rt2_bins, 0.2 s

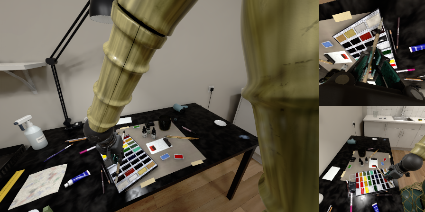R 558 27 131, 32 -12 -94, 35 94 0, 10. Base. Camera 138 -30 561, 86 -29 -42, -32 -95 0

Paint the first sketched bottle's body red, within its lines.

0 129 125 123 128 126 128 255 128 128 128
